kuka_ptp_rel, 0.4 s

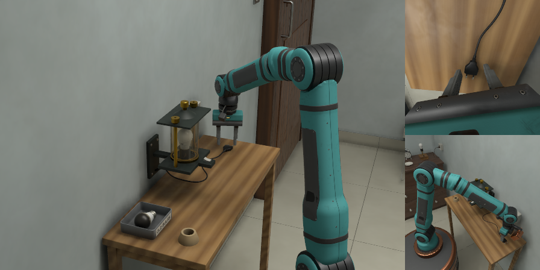R joints 61 9 109 0 62 27, 371 -567 778, 0 1 -100, 100 3 0, 50. Camera 335 1326 1662, 6 -91 -41, -100 -7 1

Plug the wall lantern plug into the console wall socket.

PTP_REL {A1 -4.44, A2 -7.17, A3 8.35, A4 -13.84, A5 -14.12, A6 13.47}
